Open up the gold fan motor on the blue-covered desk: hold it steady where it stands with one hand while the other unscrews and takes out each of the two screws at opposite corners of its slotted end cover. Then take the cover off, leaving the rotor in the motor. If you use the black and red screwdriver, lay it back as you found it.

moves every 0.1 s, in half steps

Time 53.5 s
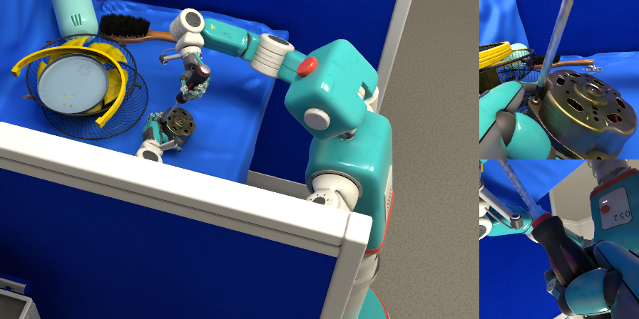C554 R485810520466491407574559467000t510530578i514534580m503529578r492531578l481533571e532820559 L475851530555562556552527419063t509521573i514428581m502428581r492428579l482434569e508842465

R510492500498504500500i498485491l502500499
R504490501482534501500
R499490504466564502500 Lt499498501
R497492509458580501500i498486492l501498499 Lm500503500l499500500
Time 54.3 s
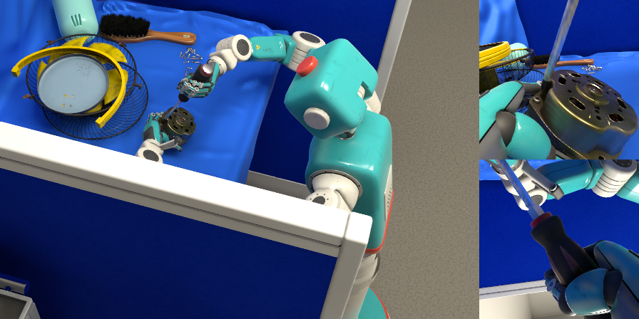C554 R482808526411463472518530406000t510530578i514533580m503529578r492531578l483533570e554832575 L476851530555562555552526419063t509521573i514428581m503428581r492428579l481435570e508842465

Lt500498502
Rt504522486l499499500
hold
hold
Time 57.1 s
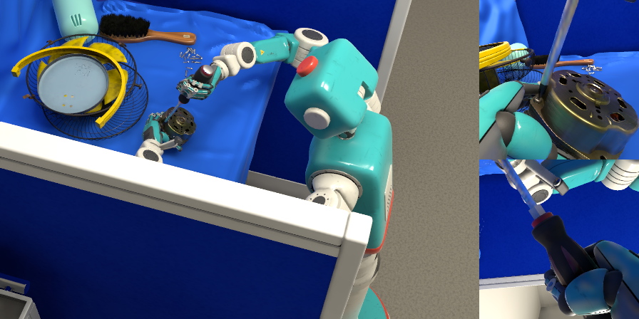C554 R482807525411461477513526404000t511530578i514533580m503528577r492531578l482532570e554831576 L476851530555562555552526419063t509521573i514428581m503429582r492428579l481434569e508842465

hold
Lm500502500
hold
R500500500500502498500
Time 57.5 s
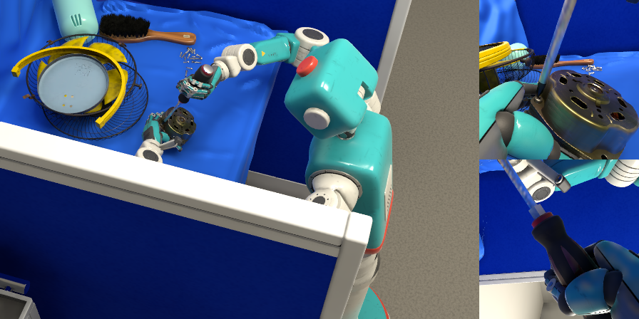C554 R482807525411461479512526404000t511530578i514533580m503528577r492531578l482532570e555831576 L476851530555562555552526419063t509521573i514428581m503429582r492428579l481434569e508842465

hold
R498502500
R495506497500498500500
R497504494508486499500
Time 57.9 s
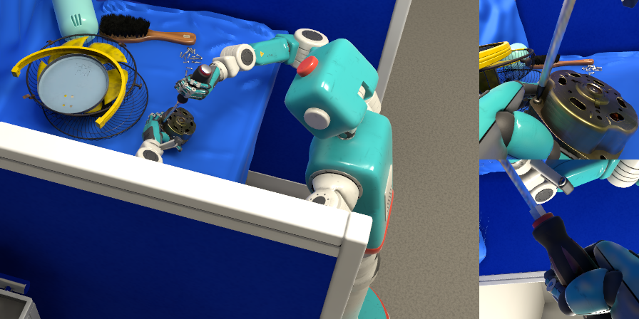C554 R481808525410461478513526404000t510530578i514533580m503528577r492531578l481532570e554832575 L476851530555562555552526419063t508521573i514428581m503428582r492428579l481434569e508842465

R501502492516472499500
R502504489526454500500i498482489l502498500 Lt502498502
R506504485533438501500
R508504485536428500500 Lm500503501
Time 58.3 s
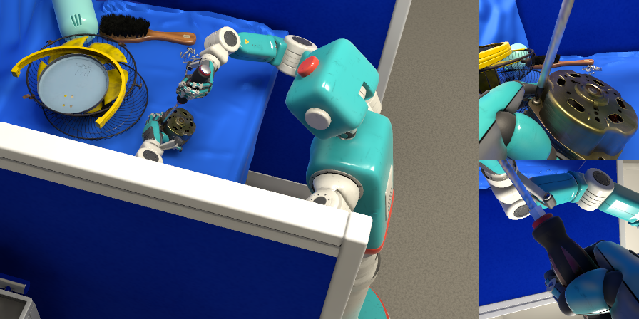C554 R482809522425470441545543422000t510530578i514533580m503528577r492531578l481532571e547833571 L476851530555562556552527419063t509520574i514428581m503428581r492428579l481434569e508842465

R510506486538426500500
R512506488538428500500
R512506490535434500500
R511502492522458500500
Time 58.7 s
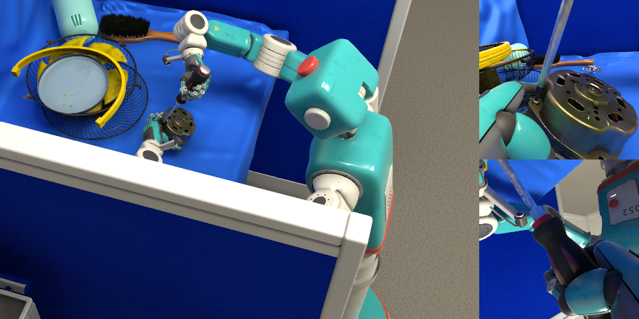C554 R485810520462490408573558464000t510530578i514533580m503528577r492531578l481532571e533822561 L475851530555562556552527419063t509519575i514428581m503428582r492428579l481434569e508842465

R509498494
R510494498
R510492500496504501500 Li499507502
R504490501482532501500
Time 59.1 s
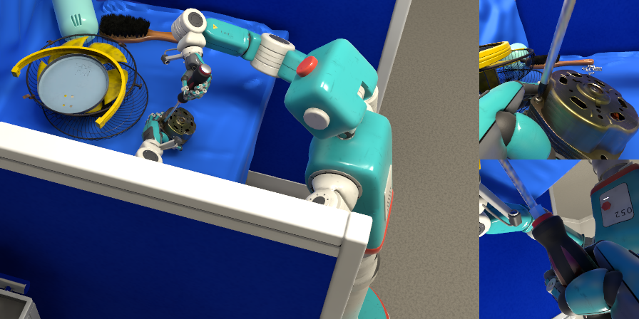C554 R485809520461489408573558463000t511530578i514533580m503528577r492531578l481532571e533820560 L475851530555562555552526419063t510519575i514429581m503429582r492428579l481434569e508842465

R497490505466564502500
R496492511458582501500
R494492513456586501500
R496496513456582501500
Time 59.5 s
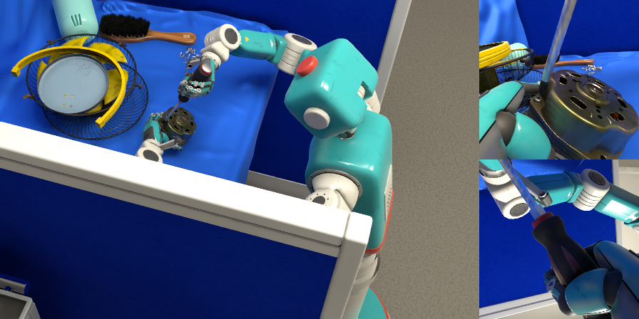C554 R482808523419468452535539415000t511530578i514533580m503528577r492531578l481531571e547832571 L476851530555562555552526419063t510519575i514429581m503429582r492428579l481434569e508842465

R498496513460570503500
R501496508476542502500
R504494501490516502500
Lt499499500m501503501
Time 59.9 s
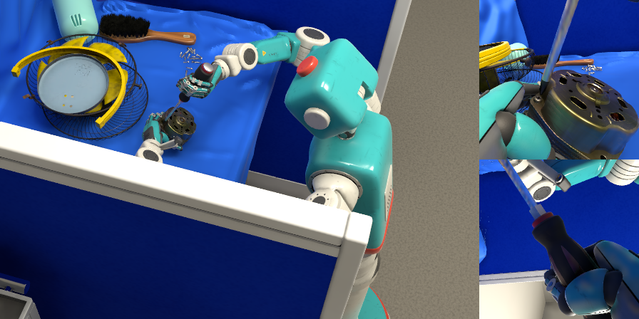C554 R482807526410462480511525404000t511530578i514533580m503528577r492531578l481531571e555831576 L476851530555562555552526419063t510519575i514429581m503429582r492428579l481434569e508842465

R501498496
hold
R499502496502498502500
R499504494504498501500
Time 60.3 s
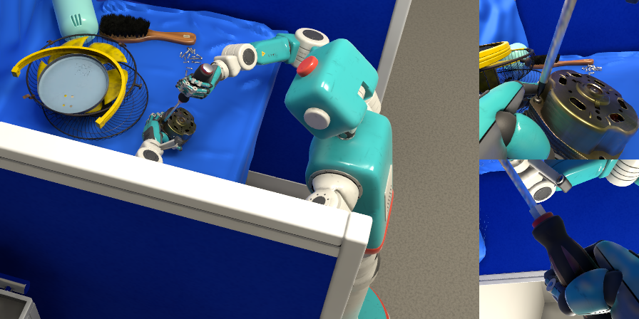C554 R482808526410461479512526404000t511530578i514533580m503528577r492531578l481531571e554832576 L476851530555562555552526419063t508519575i514429581m503429582r492428579l481434569e508842465

R497506494
R497504494504498499500
R499504494508488499500 Lt502500500i499508502m499504500
R501504492516472499500
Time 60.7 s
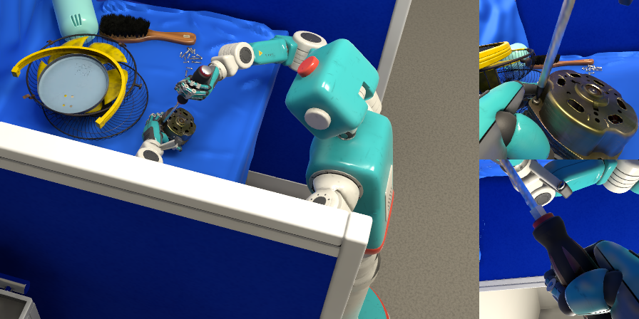C554 R481809525412463471518530406000t510530578i514533580m503528577r492531578l481531571e553833575 L476851530555562555552526419063t508519574i514429581m503429582r492428579l481434569e508842465

R502504489526454500500
R504504487533438501500
R508504486536428500500
R510506486538426500500
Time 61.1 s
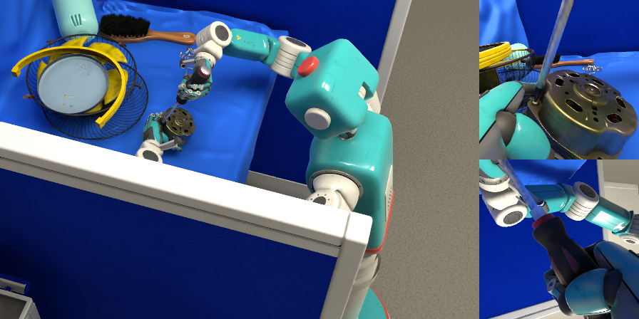C554 R483810521435475428555550433000t510530578i514533580m503528577r492531578l481531571e543831569 L475851530555562556552527419063t508519574i513429581m502429582r492428579l481434569e508842465

R512506488538428500500
R512506490535434500500
R511502494520458501500i498482488l504498499
R510500496508484501500
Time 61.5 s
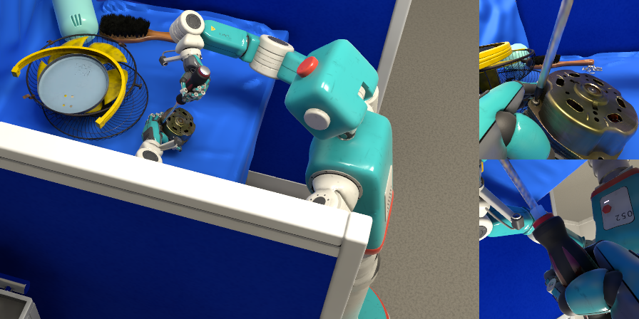C554 R485811519466492406574559468000t510530578i514533580m503528577r492531578l482531571e532820559 L475851530555562556552527419063t509519574i514429581m502429582r492428579l481434569e508842465

R510494498
R510490500498506500500
R502490502482534501500
R497492505466564502500l501499499
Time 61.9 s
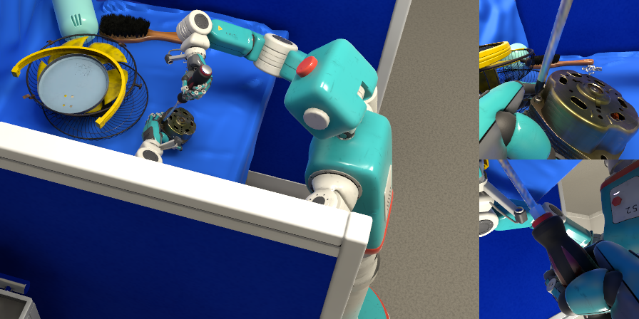C554 R485809520451484414567556451000t510530578i514533580m503528577r492531578l483531571e535823562 L476851530555562555552526419063t510519574i514429581m503429582r492428579l481434569e508842465

R496492511458580501500
R494492513456584501500
R494494513458582501500
R498496511462572502500l500499500
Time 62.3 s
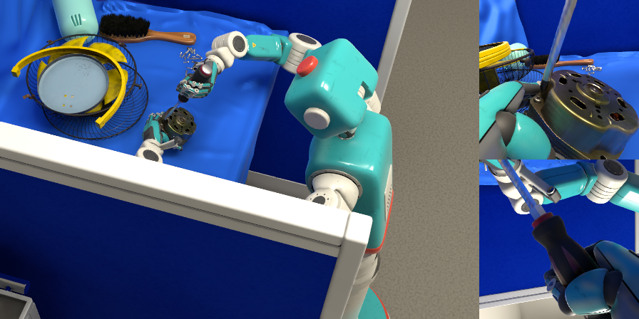C554 R482808524413465465523534409000t510530578i514533580m503528577r492531578l483531570e550833573 L476851530555562555552526419063t510519574i514429581m502429582r492428579l481434569e508842465

R503496506474542504500
hold
R502498498498502500500
hold
hold
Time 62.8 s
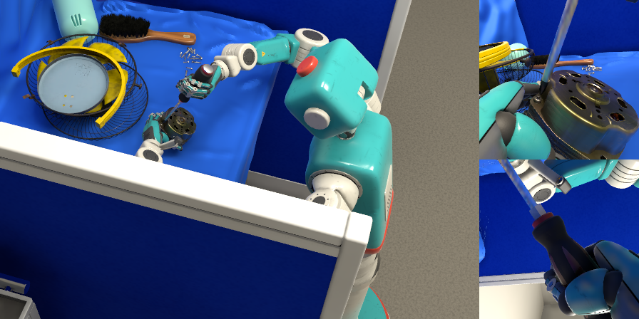C554 R482807525410462478512527404000t510530578i514533580m503528577r492531578l482532571e554832576 L476851530555562555552526419063t510519574i514429581m502429582r492428579l481434569e508842465

R499498496500502500500
R499500496498502500500 Lt499499500m501503501
R497504496l499498499
R497506494502498500500
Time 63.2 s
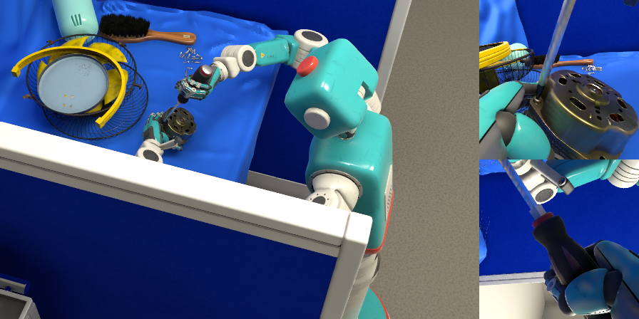C554 R481808525410461479511526404000t510530578i514533580m503528577r492531578l482531570e554832575 L476851530555562555552526419063t508519574i514429581m503429582r492428579l481434569e508842465

R499504492508486499500
R501502492516472499500 Lt502500500
R502502489524454500500
R506504487533438501500
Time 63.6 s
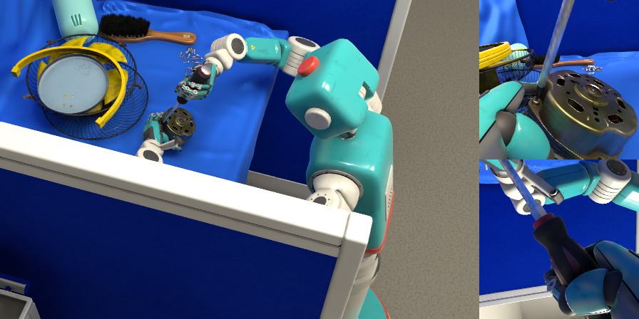C554 R481809523418467453534538414000t510530578i514533580m503528577r492531578l481531570e549834572 L476851530555562555552527419063t508519574i514429581m503429582r492428579l481434569e508842465

R510506486536428500500
R512506486538426500500
R512506488539428502500 Lt503499500m499503500
R513504492535434500500
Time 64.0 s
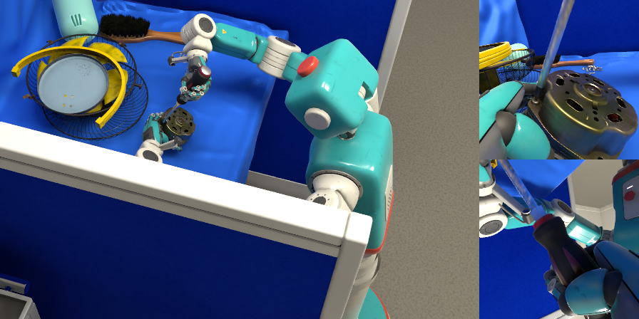C554 R484810520454486412569557455000t510530578i514533580m503528577r492531578l481531570e536826564 L475851530555562556552527419063t509518575i514428581m503429582r492428579l481434569e508842465

R511502494522458500500
R510498496
R510494498 Li499510503m500505501
R510490500498504500500
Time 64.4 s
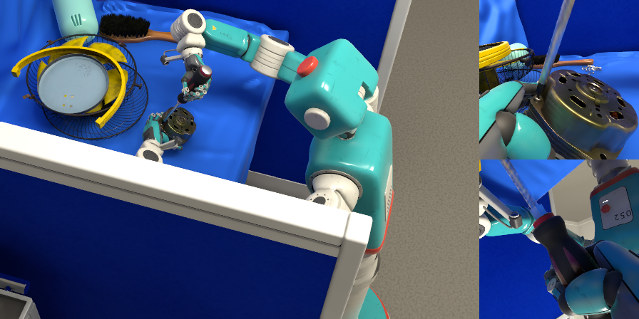C554 R486810519465491407573559467000t510530578i514533580m503528577r492531578l482532570e532821559 L476851530555562555552526419063t510518575i514428581m502428582r492428579l481434569e508842465

R502490502482532501500 Lt501499500i499512503m500506501
R497490505466564502500
R493492509456582501500 Lt500497501i499513503m500507501
R494492511454586502500
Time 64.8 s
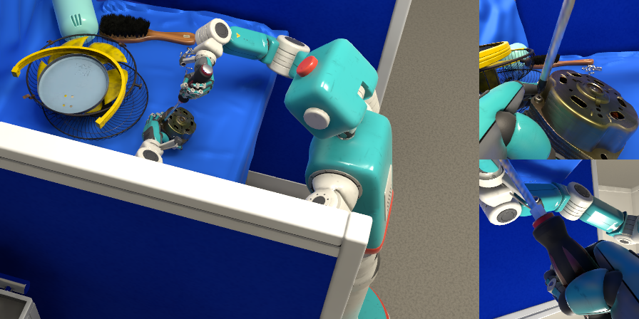C554 R483808522427471437547546425000t510530578i514533580m503528577r492531578l482532570e542830568 L476851530555562555552526419063t510517576i514429581m502429582r492428579l481434569e508842465

R494494513458582501500e568524539 Lt499495502i500515503m500507501r500501500
R496496513462570500500e552492534
R501496508476542502500e528486520 Lt498494503i499517503m500509501
R504496501490516504500 Lt498492503i499518503
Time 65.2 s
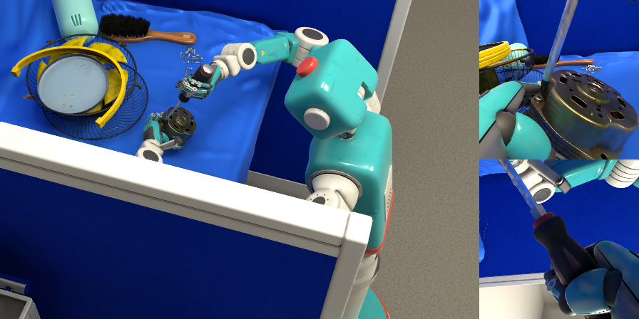C554 R482807525410462479511526404000t510530578i514533580m503528577r492531578l482532570e554831576 L476851530555562555552526419063t510517576i514429581m502429582r492429579l481434569e508842465

hold
Lt498490504i499519503m501509501
hold
R500500500498498500500
R500502502
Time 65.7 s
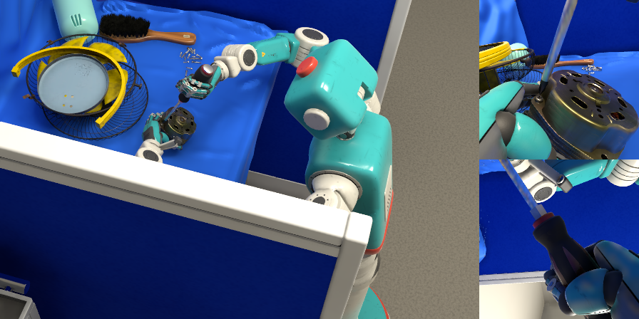C554 R482807525410461479511526404000t510530578i514533580m503528577r492531578l482532570e554832576 L476851530555562555552526419063t510517576i514429581m503429582r492429579l481434569e508842465

R498504500498500498500 Lt498491503
R497504496500498500500
R499504494508486501500
R501504492516472499500
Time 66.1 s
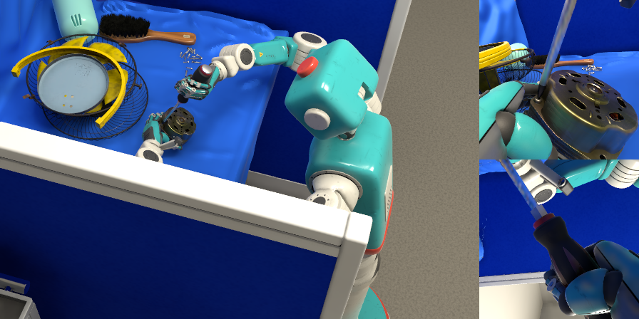C554 R481808525411461475515527405000t510530578i514533580m503528577r492531578l481532570e553834574 L476851529555562555552526419063t509517576i514429581m503429582r492429579l481434569e508842465

R502504489526454500500 Li500520503m500511501
R506504487533438501500
R508506486536428500500
R510506488539426502500t505525484i498481488m500498500
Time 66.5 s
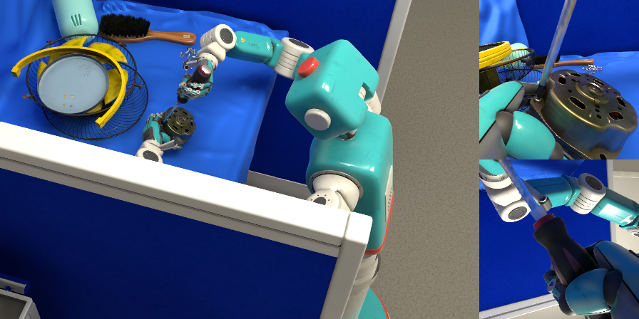C554 R482809522430472435550545427000t510530578i514533580m503528577r492531578l481532570e543832569 L475851529555562555552526419063t509516577i514429581m503429582r492429579l481434569e508842465

R512508490539428502500
R513506492535434500500
R511502494520458501500 Lt498492503i500522504
R510500496508484501500t505525482i498480486
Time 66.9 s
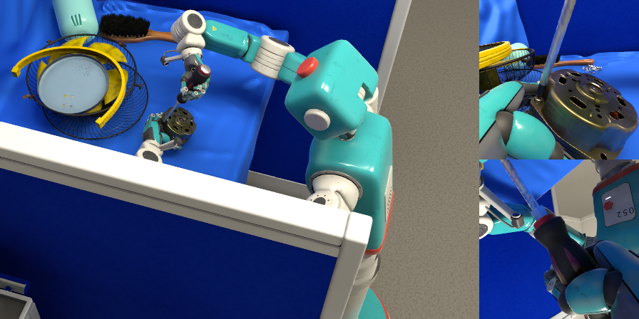C554 R485810520463489408573558464000t510530578i514533581m503528578r492531578l481532570e532821559 L475851529555562555552526419063t509516577i514429581m503429582r492429579l481434569e508842465

R510496498
R510492500498506500500
R503490504482534501500
R497490507466564502500 Li498520503m499509501
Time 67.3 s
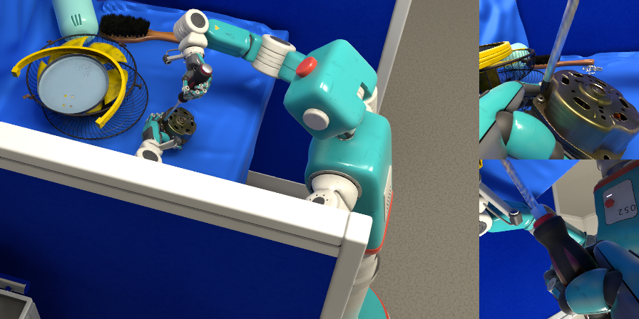C554 R485809520456486411570556457000t510531578i514533580m503528578r492531578l482532570e535824562 L475851530555562555552526419063t509518577i515430582m503430582r492429579l481434569e508842465

R496490511458580501500
R494492513455584499500
R494494513458582501500
R496496511462572502500
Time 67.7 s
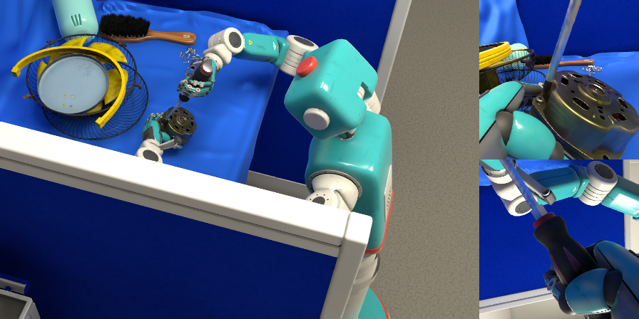C554 R482808524416465459529535411000t510531578i514533580m503528578r492531578l482532570e550834573 L475851530555562555552526419063t509518577i514430582m503430582r492429579l481434569e508842465

R501496506474542502500
hold
R502496498498504500500
hold
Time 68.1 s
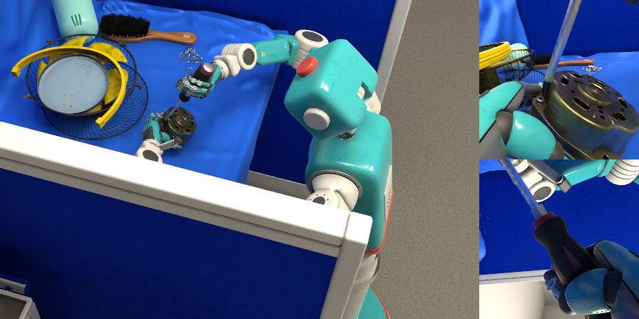C554 R482807526410461480511525404000t510531578i514533580m503528578r492531578l482532570e554832575 L475851530555562555552526419063t509518577i514430582m503430582r492429579l481434569e508842465

hold
R502502498500498502500
R501504496502498502500
R499506494
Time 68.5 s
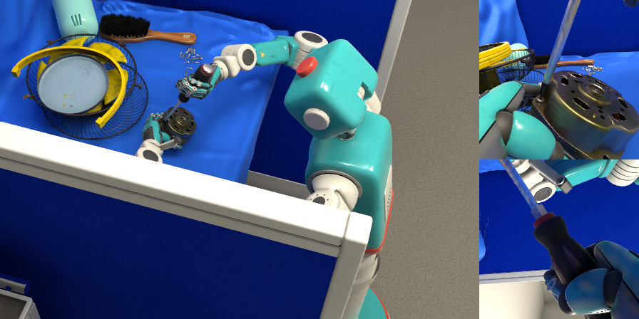C554 R482808526411461479512525404000t510531578i514533580m503528578r492531578l482532570e554833575 L475851530555562555552526419063t509518577i514430582m503430582r492429579l481434569e508842465

R499506494502498500500
R499504494508486501500t504524483l501498500
R501504492516472499500
R502504489524454500500
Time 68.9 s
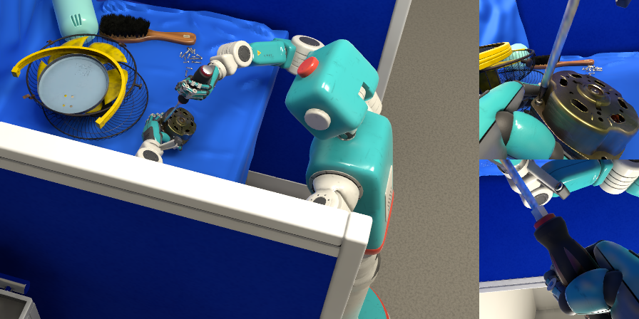C554 R481808524413462468521531407000t510530578i514533580m503528578r492531578l481531571e552835573 L475851529555562556552527419063t508517577i514430582m502430582r492429579l481434569e508842465

R506506487533438501500
R508506486536428500500 Lt501491503m501510501
R510506486538426500500
R512508488539428502500
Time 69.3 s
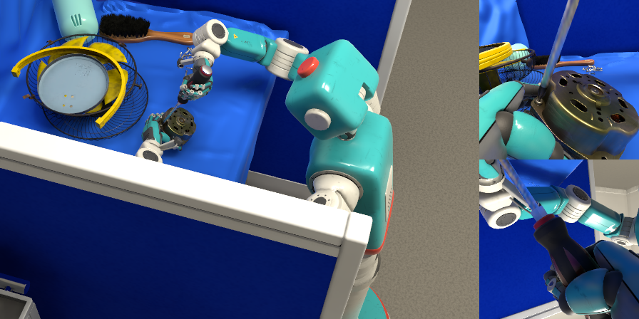C554 R483810521440477424559551438000t510530578i514532580m503527578r492531578l481531571e540830566 L475851529555562556552527419063t509517577i514430582m503430582r492429579l481434569e508842465

R513508492535434500500
R511504494520458501500
R510500496
R510496500502496500500l503497499
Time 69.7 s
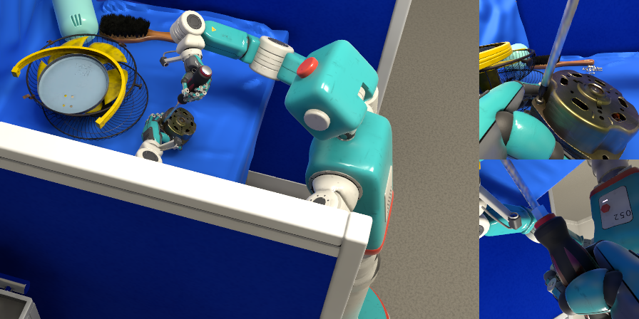C554 R486811519466491406574559467000t510530578i514532580m503527578r492531578l481531571e532821559 L475851529555562556552527419063t509517577i514430582m503430583r492429579l481434569e508842465

R510492500498504500500
R502490502482532501500
R497490505464564502500
R494490511456582501500
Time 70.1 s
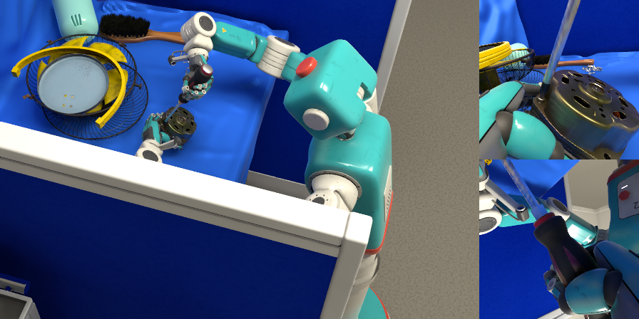C554 R485809520446480419563554444000t510531578i514532580m503527578r492531578l482531571e538828565 L475851530555562555552526419063t511517577i515430582m503430583r492429579l481434569e508842465

R494492513455586499500
R494496515457582499500
R496496513462570502500
R501494506474542504500
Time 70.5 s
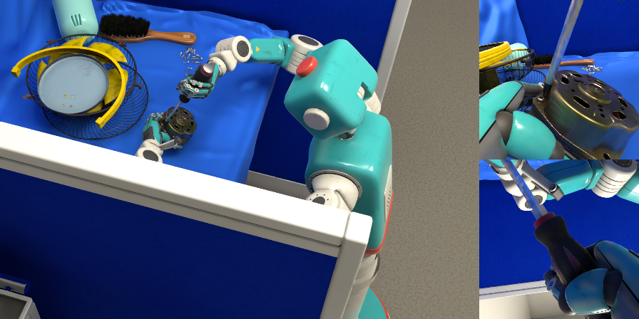C554 R482808524414464465524533408000t510531578i514532580m503527578r492531578l482531571e553834574 L475851530555562555552526419063t511517577i514430582m503430583r492429579l481434569e508842465

hold
hold
Lt497491503m500510501
R502498500
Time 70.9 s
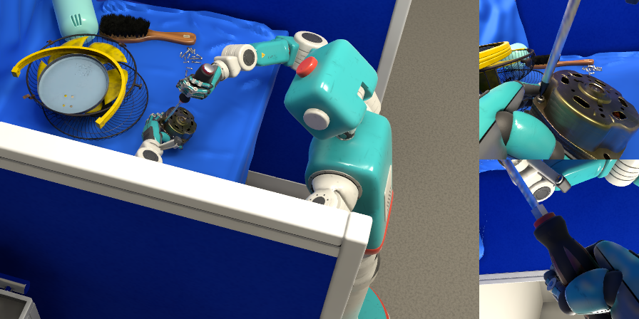C554 R482807525411460479512525404000t510531578i514532580m503527578r492531578l482531571e554833575 L475851530555562555552526419063t510517577i514430582m503430583r492429579l481434569e508842465

R500500502500502498500
R498502502
R498504500
R497506496502500500500
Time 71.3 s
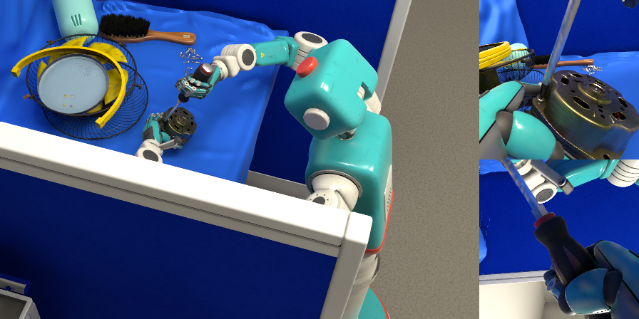C554 R481808526410461479511525404000t510531578i514532580m503527578r492531578l482531571e554834575 L475851530555562555552526419063t510517577i514430582m503430583r492429579l481434569e508842465

R499504494508488501500
R501504492516472499500
R502504489526454500500
R506506487533438501500
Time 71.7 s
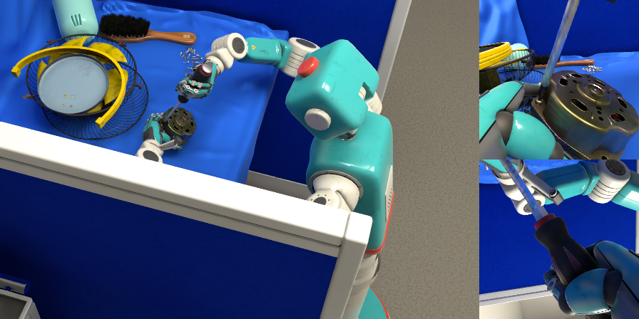C554 R482809524416465459529535411000t510531578i514532580m503527578r492531578l481530571e550835572 L475851529555562556552526419063t508517577i514430582m503430583r492429579l481434569e508842465

R508506486537428502500
R510506486539424502500
R512508488537428502500
R513506492533436503500
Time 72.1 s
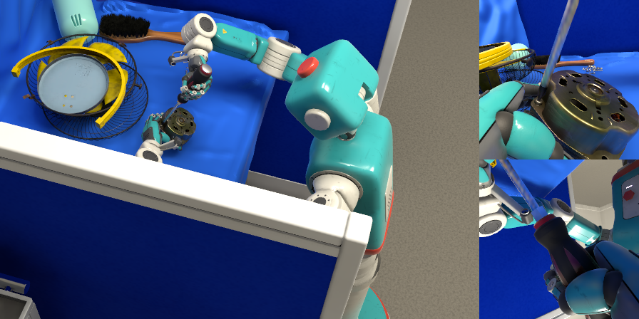C554 R484810520454484413568557454000t510531578i514532580m503527578r492531578l482530571e536827564 L475851529555562556552527419063t509517577i514430582m503430583r492429579l481434569e508842465

R511504494521458503500
R510500496508482501500
R510494498
R508492501498504500500
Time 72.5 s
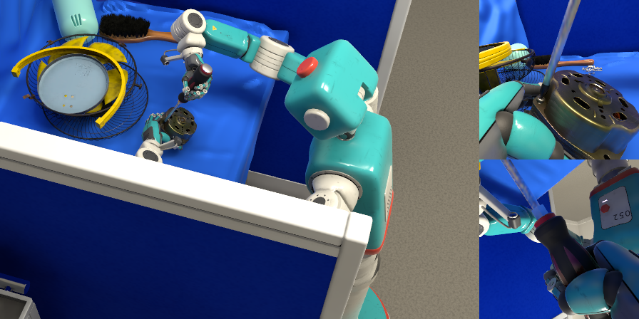C554 R486810520465490407573559467000t510531578i514532580m503527578r492531578l482530571e532821559 L475851530555562556552526419063t510517577i515430582m503430583r492429579l481434569e508842465

R503490504482534501500i498480486m500498499l501499500
R497490505465564500500
R496490511457580499500
R492492514455586499500
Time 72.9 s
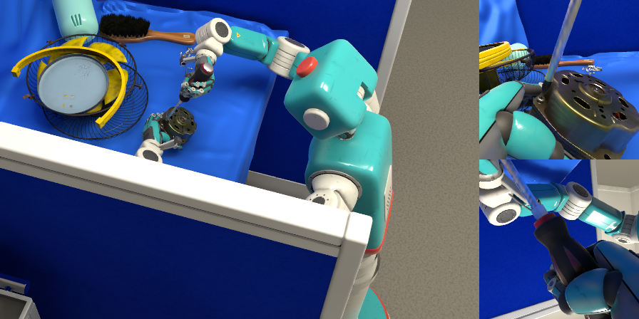C554 R483808523428471437548545425000t510531578i514532580m503527578r492531578l481531571e542831568 L475851530555562555552526419063t510517577i514430582m503430583r492429579l481434569e508842465

R494494515458582501500
R496496513462572502500
R501496506474542502500
R504494501488514502500
